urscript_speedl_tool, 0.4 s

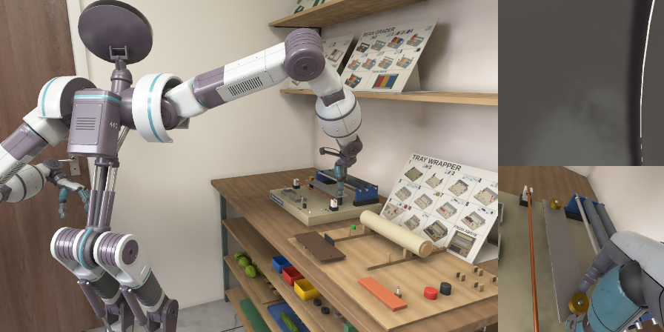R 376 462 1441, 0 100 0, 23 0 97, 22, tips 21 29 153, 22 89 155, 9 55 93. L -773 553 1471, 17 89 -43, -98 19 2, 93, tips 21 -1 153, 30 -115 154, 6 -115 154. Base. Camera 1397, -1 24 97, 100 2 0

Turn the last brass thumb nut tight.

speedl(in_tool([-0.006, -0.022, -0.003, 0.00, 0.00, 0.00]), a=5) # right
rq_move(207) # right
set_thumb([0.000, 0.000, 0.000]) # right
set_index([0.000, 0.000, 0.000]) # right
set_middle([0.000, 0.000, 0.000]) # right
speedl(in_tool([0.000, 0.000, 0.000, 0.00, 0.00, 0.00]), a=5) # left
rq_move(56) # left
set_thumb([0.000, 0.000, 0.000]) # left
set_index([0.000, 0.000, 0.000]) # left
set_middle([0.000, 0.000, 0.000]) # left
set_base([0.000, 0.000, 0.000])
